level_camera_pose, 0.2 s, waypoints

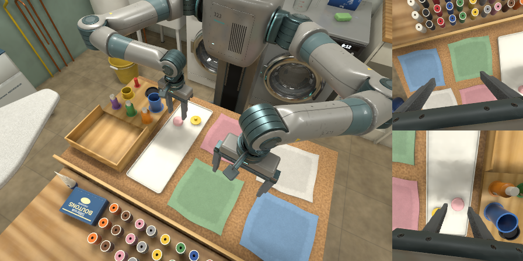R -68 711 576, 0 100 0, -85 0 53, 58. L 128 581 231, 0 100 0, -85 0 53, 128. Base. Camera 1585, 1 82 57, 100 -2 0
R483678394500600500415500553058 L532645308500600500415500553128 B500500500

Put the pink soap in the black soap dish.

R483687394500600500415500553058
